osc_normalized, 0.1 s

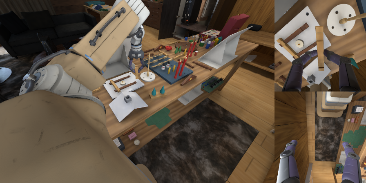R 367 -177 304, 0 0 -100, 0 100 0, 126, tips 0 -74 146, 0 74 147. L 415 567 121, -1 -1 -100, 84 -54 0, 11, tips 0 15 145, 0 -13 145. Base. Head 55 45. Camera 74 68 536, 40 58 -71, 82 -57 0

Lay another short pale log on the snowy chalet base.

[0.000, 0.000, 0.000, 0.000, 0.000, 0.000, -1.00, 0.000, 0.000, 0.000, 0.000, 0.000, 0.000, -0.036, 0.081, -0.099, 0.005, -0.004, 0.219, 1.00, 0.000, 0.000, 0.000, 0.000, 0.000, 0.000, 0.000, 0.000, 0.000, 0.000, 0.000]
